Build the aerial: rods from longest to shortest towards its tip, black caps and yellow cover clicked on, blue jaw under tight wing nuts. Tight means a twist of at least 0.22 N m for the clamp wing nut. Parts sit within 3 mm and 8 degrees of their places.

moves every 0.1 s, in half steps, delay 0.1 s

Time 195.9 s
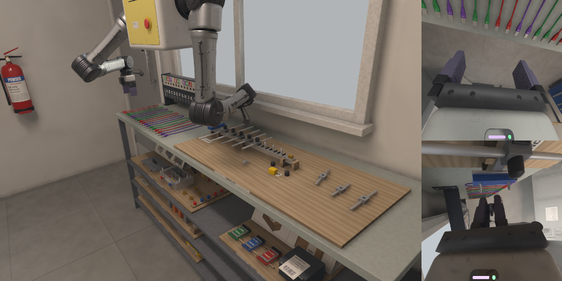C523 R506609582432562539450500413013e493576495 L374592660500600500561500421094e353541581

R505516516504500508500
hold
hold
hold
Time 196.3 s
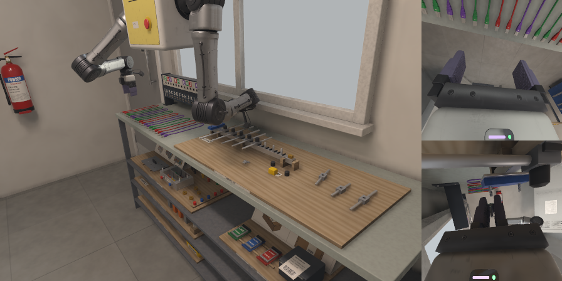C523 R507611584430559541450500413013e494576498 L374592660500600500561500421094e353541581

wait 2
R501502498
hold
R501500498
hold
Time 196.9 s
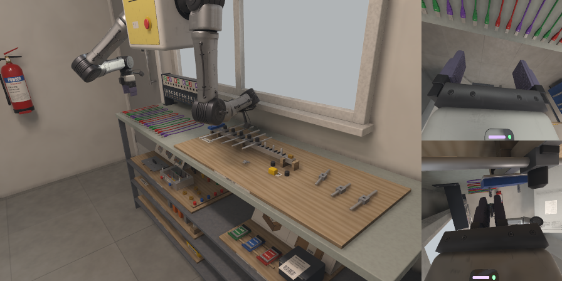C523 R507612584430559540450500413013e494576498 L374592660500600500561500421094e353541581

hold
R491504505
R483506509
R484510508
R495510503
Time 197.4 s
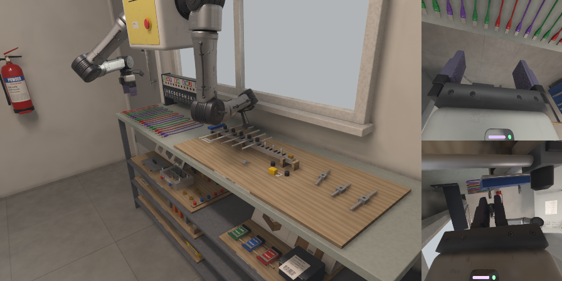C523 R504613585430559540450500413013e493576498 L374592660500600500561500421094e353541581

hold
R503502500
hold
R500500500
hold
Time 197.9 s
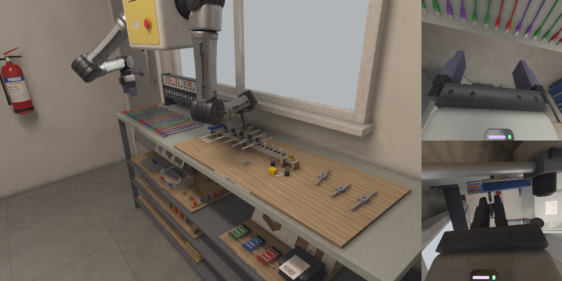C523 R505614585430559540450500413013e493576499 L374592660500600500561500421094e353541581

R500500500
R500502500
R500506500
R500506500
R500506500
R500506500
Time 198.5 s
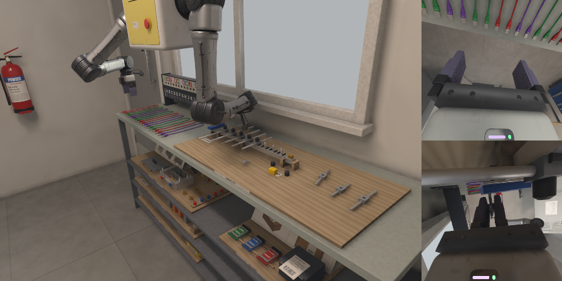C523 R505615585430559540450500413013e493576499 L374592660500600500561500421094e353541581

hold
R500502500
hold
hold
R500500500500500500510
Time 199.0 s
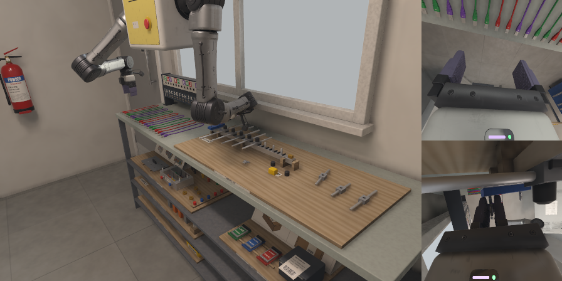C523 R505616585430559540450500413013e493576499 L374592660500600500561500421094e353541581

R500500500500500500506
hold
hold
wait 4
R502478501498498493500
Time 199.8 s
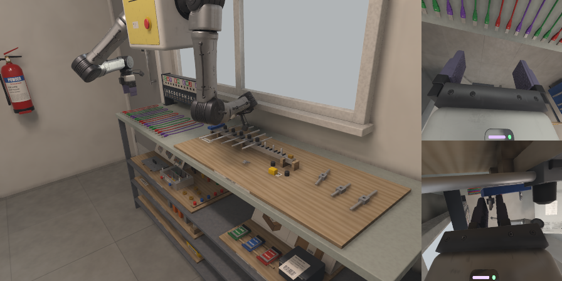C523 R505616585430559540450500413019e493576499 L374592660500600500561500421094e353541581

R505458504492498484481
R509462505483496466500
R513478505474492449500
R518492506470490438500
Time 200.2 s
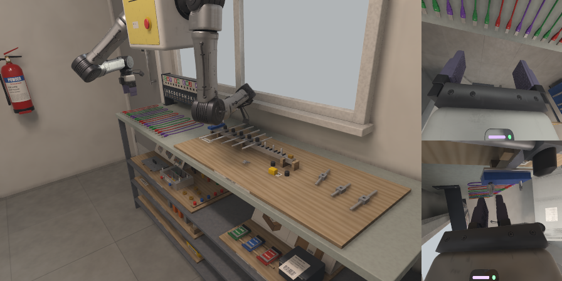C523 R506609586441574533452501412019e495576499 L374592660500600500561500421094e353541581

R521502509468490434500
R521508506470492438500
R519510505475492445500
R515512504479494456500
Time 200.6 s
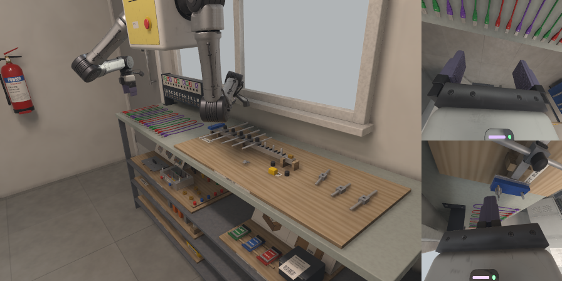C523 R510609587481598510459501409000e501576505 L374592660500600500561500421094e353541581

R512514504485496468500
R506510502492496484500
hold
R501500498500500500500
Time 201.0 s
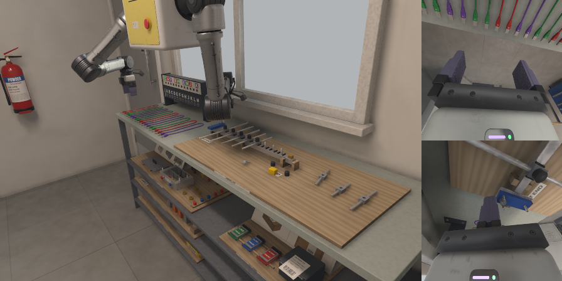C523 R512612588500600500462500407000e503576507 L374592660500600500561500421094e353541581

hold
R498502499
R498514499
R500526497
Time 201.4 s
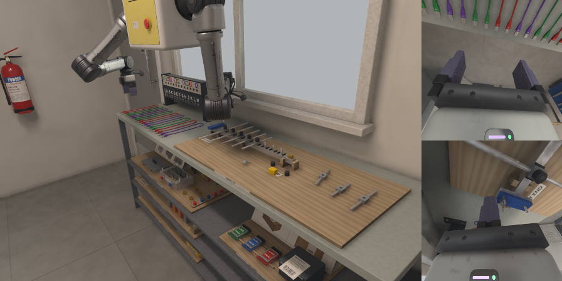C523 R512613588500600500462500407000e503576507 L374592660500600500561500421094e353541581

R507520488
R513508474
R502500458
R484500452
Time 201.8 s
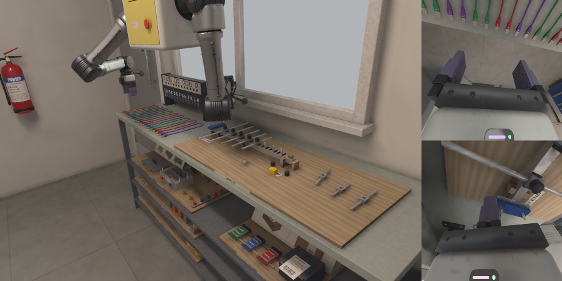C523 R514615583500600501462501407000e503576502 L374592660500600500561500421094e353541581

R471502462e488500463
R462502480e486500482
R448500508
R432500525
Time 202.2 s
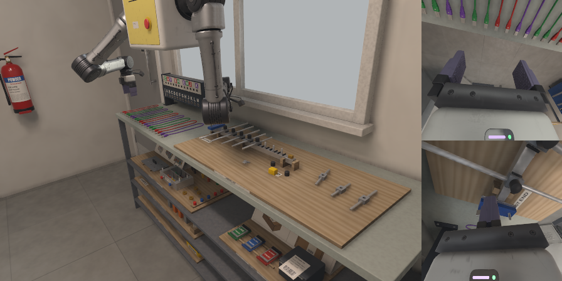C523 R506615578500600500462501408000e499576497 L375592660500600500561500421094e353541581

R440500532
R470500532
R502500542
R517500549500500500500
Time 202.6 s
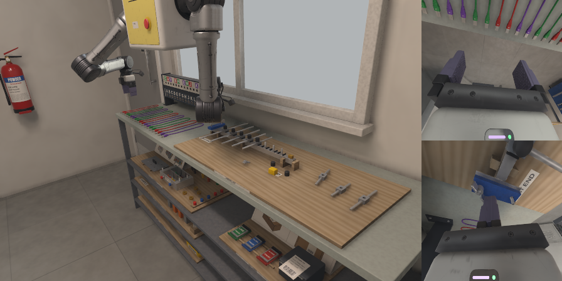C523 R499616585500600500462500407000e494576504 L374592660500600500561500421094e353541581

R526498541
R537498521
R555500492e536500493
R568500475e543502478
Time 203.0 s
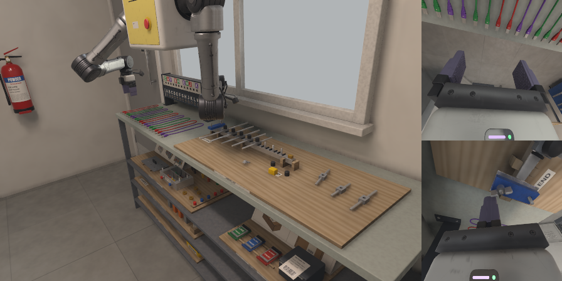C523 R506616590499600500462500407000e499576509 L374591660500600500561500421094e353541581

R559500467e532502472
R530500465e515502468
R499502459e499500459
R483502451e491500453
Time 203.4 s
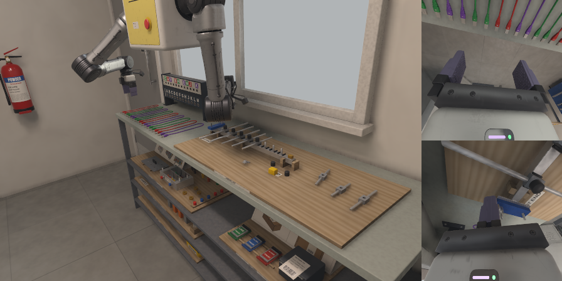C523 R513615583500600501462501408000e503576502 L374591660500600500561500421094e353541581

R474502459
R463502479
R445500508
R432500525
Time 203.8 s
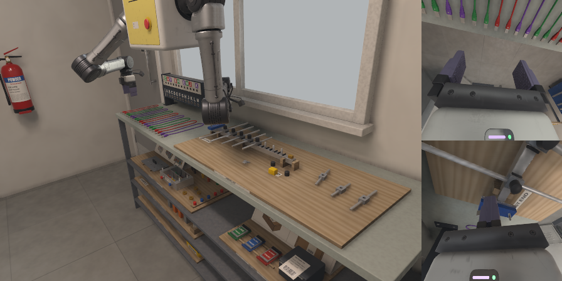C523 R506616578500600500462500408000e498576497 L375592660500600500561500421094e353541581

R441502530
R469500534
R501500544
R517498549
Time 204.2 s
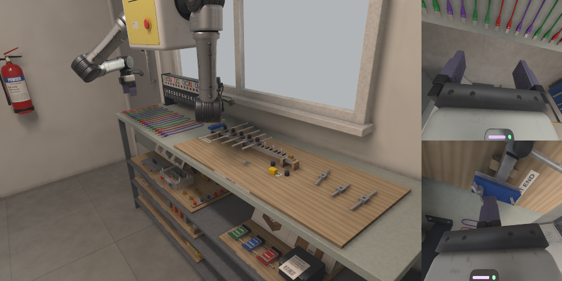C523 R499616586500600500462500408000e494576505 L374592660500600500561500421094e353541581

R528498539
R535498520e526498518
R555502492e538500494
R569502473
